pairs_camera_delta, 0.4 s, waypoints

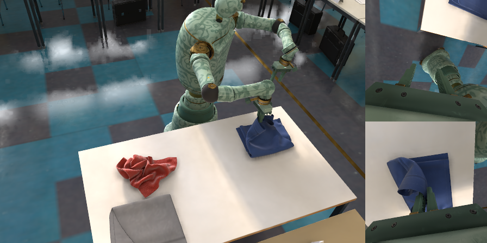R 413 -11 1762, -1 75 66, -32 -63 71, 7. L 574 -258 2023, -21 73 65, -92 6 -38, 50. Base. Camera 2150, 4 -71 -70

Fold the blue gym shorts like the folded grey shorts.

R: position x=-7 y=-12 z=+20 rotation rx=-6.6 ry=+1.6 rz=-1.9 grip=-1 | L: position x=+0 y=+0 z=+0 | base forward=+0 left=+0 turn_left=+0.0
